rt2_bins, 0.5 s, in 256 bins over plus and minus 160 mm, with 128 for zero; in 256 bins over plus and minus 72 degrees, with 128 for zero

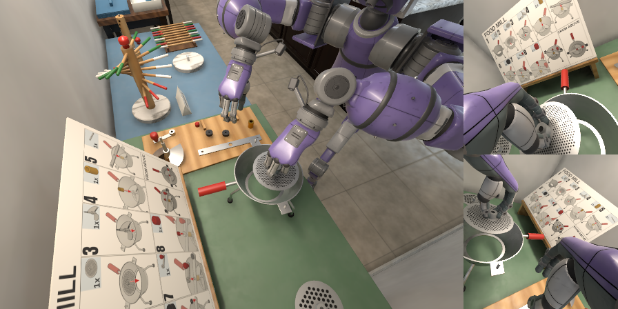R 561 -103 1007, 0 0 -100, 95 32 0, 40, tips 15 19 125, 24 74 125, 6 74 125, -10 40 66. L 602 93 988, 0 0 -100, -100 -6 0, 14, tips 15 -31 124, 24 -59 125, 6 -61 125, -10 -43 55. Base. Camera 874 219 1448, -38 -41 -83, -74 67 0

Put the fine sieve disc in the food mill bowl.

0 128 128 128 128 128 128 150 128 128 128 128 128 128 128 128 128 128 128 128 127 116 112 127 128 129 255 128 128 128 128 128 128 128 128 128 128 128 128 128 128 128
